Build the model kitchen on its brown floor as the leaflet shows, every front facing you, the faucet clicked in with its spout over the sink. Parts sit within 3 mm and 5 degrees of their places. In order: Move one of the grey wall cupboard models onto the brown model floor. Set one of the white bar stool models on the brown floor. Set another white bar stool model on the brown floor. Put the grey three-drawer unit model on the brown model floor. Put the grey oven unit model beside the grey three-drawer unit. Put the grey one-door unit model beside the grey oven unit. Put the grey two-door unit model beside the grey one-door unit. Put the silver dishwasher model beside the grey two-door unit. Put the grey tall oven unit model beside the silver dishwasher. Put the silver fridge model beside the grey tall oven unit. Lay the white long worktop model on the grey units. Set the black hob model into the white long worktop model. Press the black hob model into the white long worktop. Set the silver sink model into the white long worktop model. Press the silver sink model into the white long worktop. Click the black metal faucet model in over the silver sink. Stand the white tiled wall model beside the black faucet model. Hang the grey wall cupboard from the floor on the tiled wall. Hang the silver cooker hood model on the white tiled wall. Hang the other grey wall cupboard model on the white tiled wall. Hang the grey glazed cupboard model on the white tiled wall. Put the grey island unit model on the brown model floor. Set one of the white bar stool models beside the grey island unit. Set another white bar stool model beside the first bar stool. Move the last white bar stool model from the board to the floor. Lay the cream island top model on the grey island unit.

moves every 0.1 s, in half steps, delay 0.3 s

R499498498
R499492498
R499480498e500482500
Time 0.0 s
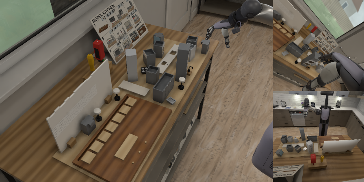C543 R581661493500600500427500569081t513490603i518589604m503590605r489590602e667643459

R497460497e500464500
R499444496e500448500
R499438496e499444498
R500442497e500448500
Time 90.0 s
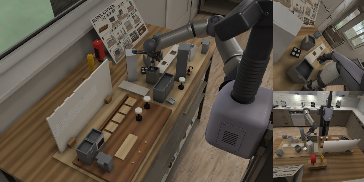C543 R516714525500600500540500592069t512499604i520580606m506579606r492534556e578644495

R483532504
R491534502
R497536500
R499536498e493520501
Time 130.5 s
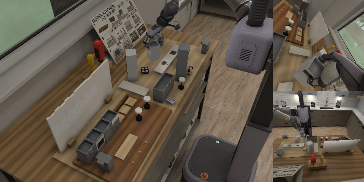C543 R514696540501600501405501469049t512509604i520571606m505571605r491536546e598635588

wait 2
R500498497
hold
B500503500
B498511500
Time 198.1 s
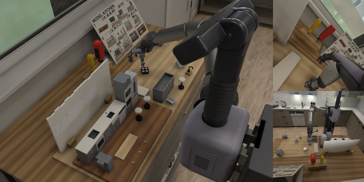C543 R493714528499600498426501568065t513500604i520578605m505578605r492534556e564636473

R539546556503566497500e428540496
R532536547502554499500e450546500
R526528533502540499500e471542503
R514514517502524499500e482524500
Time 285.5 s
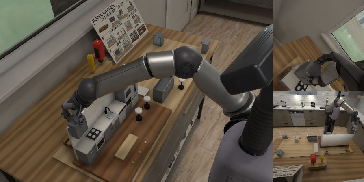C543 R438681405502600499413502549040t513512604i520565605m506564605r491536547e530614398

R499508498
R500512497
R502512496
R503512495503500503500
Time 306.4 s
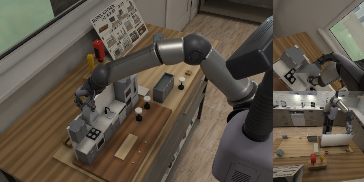C543 R447680420503600499412503548040t513512605i520564605m506564605r492536547e538611409

R488510495496500498500
R485512495495500497500
R485512495495500497500
R490510498
R493508498
R499508498
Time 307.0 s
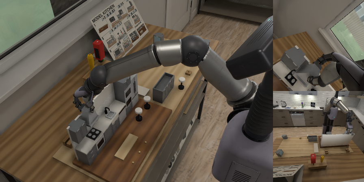C543 R445681420504600497412504548040t513512605i520564605m506564605r492536547e536613409

R500510497
R503512497501500502500
R505512496503500503500
R505512496502500506500
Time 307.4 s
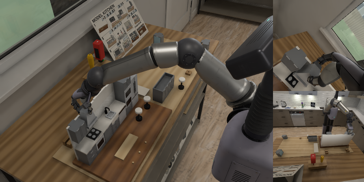C543 R443684419505600496412506547040t513512605i520564605m506564605r492536547e534616410

R505510496
R503508495
R500506494501500502500
R500504494
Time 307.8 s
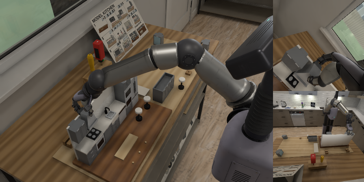C543 R444686419503600497412504547040t513512605i520564605m506564605r492536547e534615409

R502504496
R502502499
R502502499
hold
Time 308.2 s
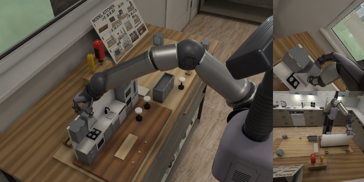C543 R444687419502600497412503548040t513512605i520564605m506564605r492536547e534615408

hold
hold
hold
hold
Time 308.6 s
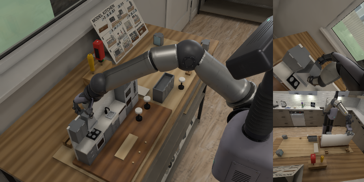C543 R444688419502600498412503548040t513511605i520564605m506564605r492536547e534615408

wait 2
R502500499t501508499i499496499m500496499
Rt500499500i500499500m500499500
Rt500498500i500502500m500502500
Rt500498500i500503500m500503500
Rt500497500i500504500m500504500
Rt500495500i500507500m500507500r500499502
Rt500497500r500498505
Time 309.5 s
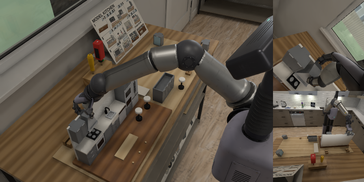C543 R444688419502600498412503548044t513509605i520566605m506566605r492536547e534615408

Rr500498506
Rr500499505
Rr500500504
Rr500500503
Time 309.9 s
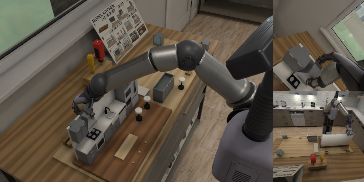C543 R444688419502600497412503548054t513506605i520572605m506572605r492534550e534615408

hold
hold
R502478499
R507458502
R531446515
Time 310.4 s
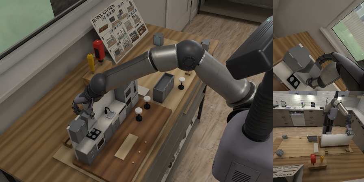C543 R444688419502600497412503548055t513505605i520573605m506573605r492534555e534615408

R563452531t500498500i499503500m500503500
R595468550501498502500
R617490563501496502500
R626518568i500501500
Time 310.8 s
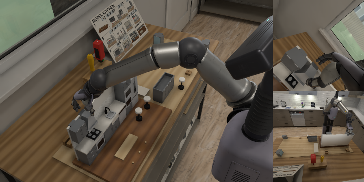C543 R445683419502600497412503548055t513505605i520573605m506573605r492534555e536613409

R626540568502496499500e577464535
R622556567502496499500e561476529
R620564564502496499500
R617568563500496500500
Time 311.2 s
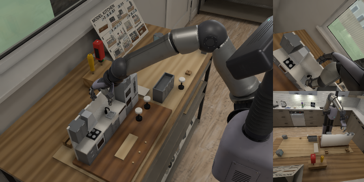C543 R463680430500600498411501546059t513504605i520575605m506576605r492534555e550602413

R618570562500496500500
R617570563
R618570565502496499500
R617570563
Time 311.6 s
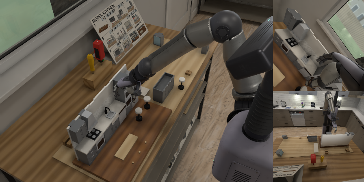C543 R484691442500600499410501544059t513504605i520576605m506576605r492534555e559598417

R617570563502496499500
R610566559
R599560555501498502500
R579548543e500526547
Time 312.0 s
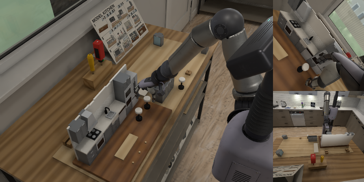C543 R505703454500600499409501542059t513504605i520576605m506576605r492534555e561599421

R558534532
R534518516502498499500
hold
hold
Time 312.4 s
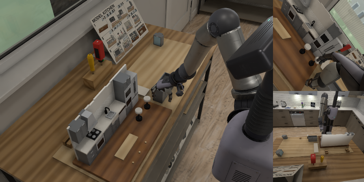C543 R523714464499600500409500541059t513504605i520576605m506576605r492534555e562604430

hold
hold
hold
hold
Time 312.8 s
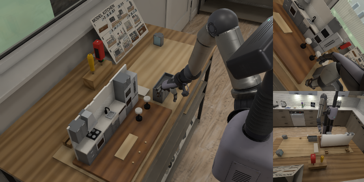C543 R527717466500600500408500540059t513504605i520576605m506576605r492534555e562605433

R497498497
hold
hold
R499500498
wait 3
B500496500
B500489500
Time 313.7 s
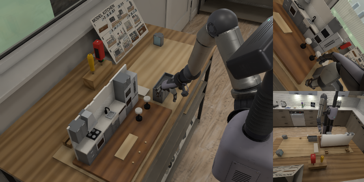C543 R527717466500600500408500540059t513504605i520576605m506576605r492534555e562605433

B500481500
B500474500
B500466500
B500459500
B500452500
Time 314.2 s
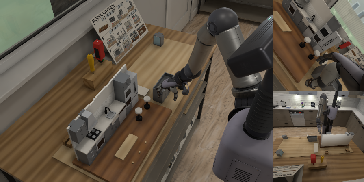C543 R528717469500600500408500540059t513504605i520576605m506576605r492534555e564605436

B500446500
B500441500
B500437500
B500433500
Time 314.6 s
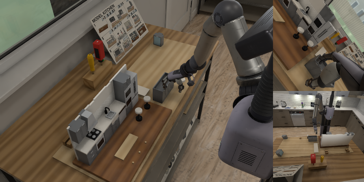C543 R536717483500600500408500540059t513504605i520576605m506576605r492534555e571605450

B501429500
B501427500
B500425501
B500425501
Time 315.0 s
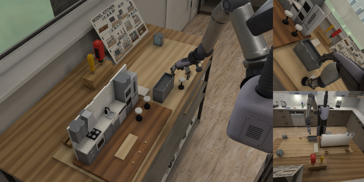C543 R550717509500600500408500540059t513504605i520576605m506576605r492534555e587605480

B500425500
B500426500
B500428500
B500431500
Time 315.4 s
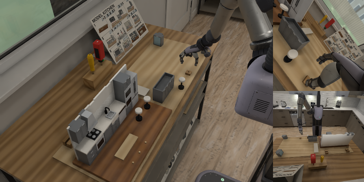C543 R563717534500600500408500540059t513504605i520576605m506576605r492534555e598605500

B500434500
B500438500
B500443500
B500449500
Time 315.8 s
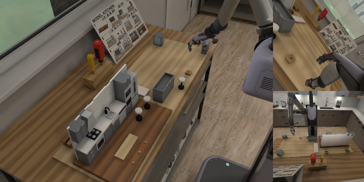C543 R578717560500600500408500540059t513504605i520576605m506576605r492534555e613605527

B500455500
B500462500
B500469500
B500476500
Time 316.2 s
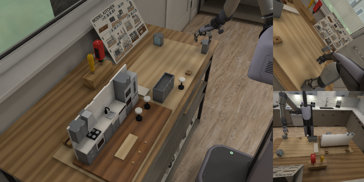C543 R589717581500600500408500540059t513504605i520576605m506576605r492534555e624605548

B500484500
B500492500
hold
hold
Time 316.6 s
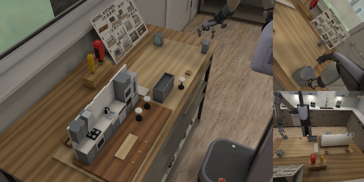C543 R596717593500600500408500540059t513504605i520576605m506576605r492534555e631605560

hold
hold
hold
hold
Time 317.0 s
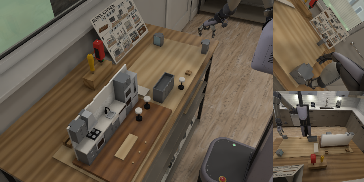C543 R597717595500600500408500540059t513504605i520576605m506576605r492534555e632605562

hold
hold
hold
R497508497500502500500
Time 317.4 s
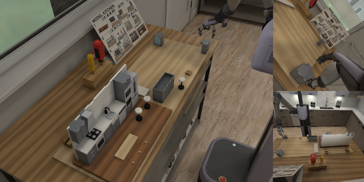C543 R597717595500600500408500540059t513504605i520576605m506576605r492534555e632605562

R495520494500506500500
R495530494
R495532494500506500500
R497532497
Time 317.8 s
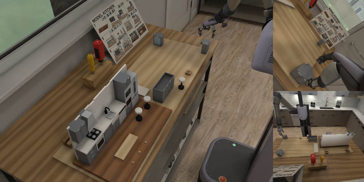C543 R597718595500600500408500540059t513504605i520576605m506576605r492534555e630606562

R500532497
R502532499
R500528497
R500520497
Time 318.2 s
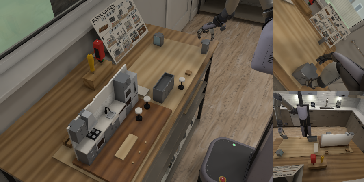C543 R596723594500600500410500543059t513504605i520576605m506576605r492534555e625610563

hold
hold
Rt500504500i500496500m500496500
Rt500505500m500495500
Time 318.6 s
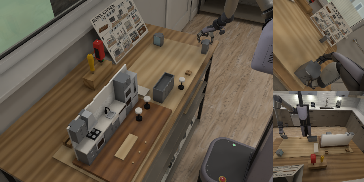C543 R596728594500600500410500543059t513504605i520576605m506576605r492534555e622614565

R499498498i500496500
Rt499504500i500495500m500495500
Rt499504500m500495500
Rt500504500i500495500m500495500
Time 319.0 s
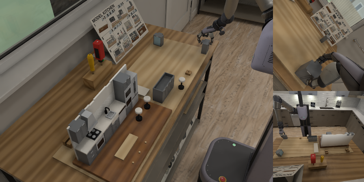C543 R596728594500600500410500543053t513507605i520572605m506572605r492534555e621614565

Rt500504500i500495500m500495500
Rt500504500i500495500m500495500
Rt500500499i500499500m499500500
Rt500506499i500498499m499498499
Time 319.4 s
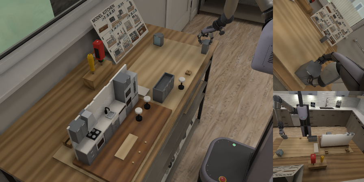C543 R596728594500600500410500543044t512511605i520568605m506567605r492534555e622614565

Rt501512498i500496499m500496498r500500497
Rt501515498i500494499m500493498
hold
Rt501515498i499492499m500492499r500500498
Rr500500498
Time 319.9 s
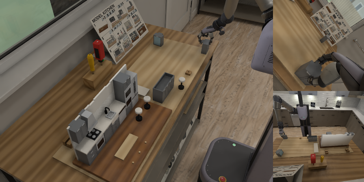C543 R596728594500600500410500543041t512512604i520566605m505566605r492534555e621614565

Rr500500498
Rr500500498
hold
Rr500501498
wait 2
R499478496r500501498
R491454492
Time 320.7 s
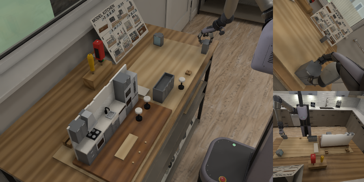C543 R596728594500600500410500543040t513513604i520565605m506565605r492534549e621614565

R468426480
R442408465
R421400457500502500500
R416404453
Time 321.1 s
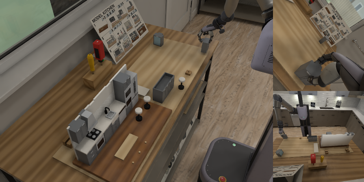C543 R594722593500600500410500543040t513513604i520565605m506565605r492536547e625609561

R428422462
R448442470
R470466483
R487484490500500500500
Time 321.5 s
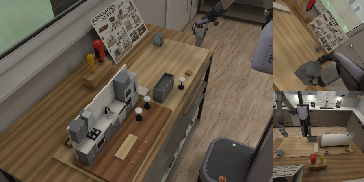C543 R582708587500600500410500544040t513513604i520565605m506565605r492536547e629601553

hold
hold
hold
hold
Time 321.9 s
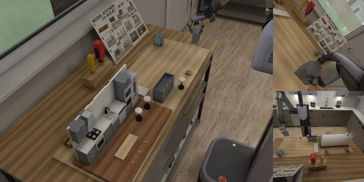C543 R577702584500600500410500544040t513513604i520565605m506565605r492536547e633598550

hold
R502500499
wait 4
B500504500
B500511500
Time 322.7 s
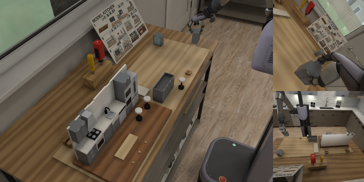C543 R577703584500600500410500544040t513513604i520565605m506565605r492536547e633598550

B500520500
B500528500
B500536500
B500543500
B500549500
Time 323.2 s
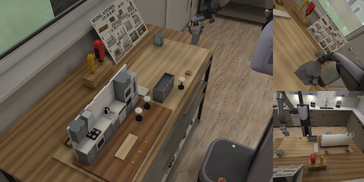C543 R575703581500600499410500544040t513513604i520565605m506565605r492536547e631598546

B500555501
B500561501
R499498496 B500566500
B500569500
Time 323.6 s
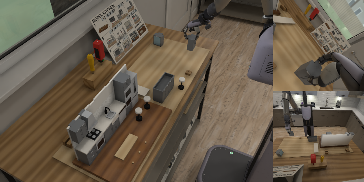C543 R567703566500600500410500544040t513513604i520565605m506565605r492536547e623598531

B500571500
B500573501
B500575500
B500575500
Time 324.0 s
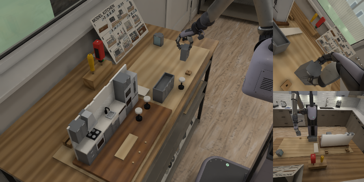C543 R554702542500600500410500544040t513513604i520565605m506565605r492536547e610598508

B500574500
B500571501
B500568501
B500565500
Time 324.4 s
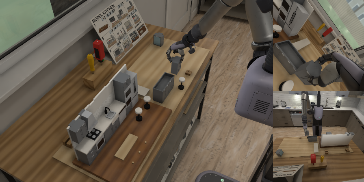C543 R539703515500600500410500544040t513513604i520565605m506565605r492536547e595598481

B500561500
B500555500
B500548500
B500542500
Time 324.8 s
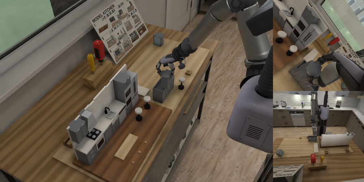C543 R525703489500600500410500544040t513513604i520565605m506565605r492536547e581598456

B500535500
B500527500
B500519500
B500510501
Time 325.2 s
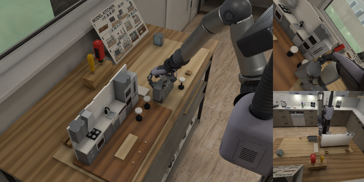C543 R515702471500600500410500544040t513513604i520565605m506565605r492536547e571598437

hold
hold
Rt500515498m500492498r500501500
hold
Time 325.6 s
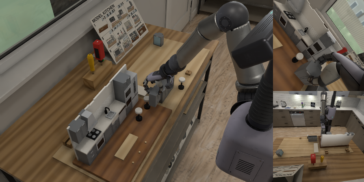C543 R511702463500600500410500544040t513513604i520565605m506565605r492536547e567598429

hold
hold
hold
hold
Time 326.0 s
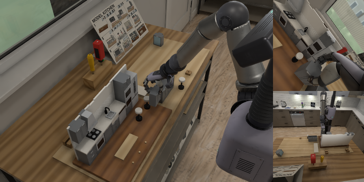C543 R511703464500600500410500544040t512512604i520565605m506565605r492536547e567598430

R489490483
R474480467
R452466441500502500500
R433456421
